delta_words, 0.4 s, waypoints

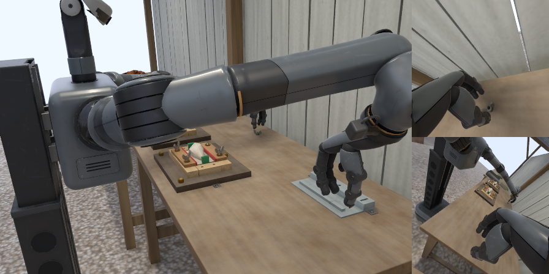R 213 302 553, 0 100 0, -36 0 93, 32, tips 17 22 124, 26 70 124, 6 71 125, -13 40 67. L 212 489 1578, -1 100 0, -60 0 -80, 41, tips 17 -18 124, 26 -76 125, 6 -76 125, -13 -40 66. Base. Camera 542, -2 32 95, 100 6 0

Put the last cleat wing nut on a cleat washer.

R right 0t500500499i500501500m500500500r500500499 L down 24 away 1 tipaway 1 close 15t500492500i500508500m500508500r500500500 B500500500
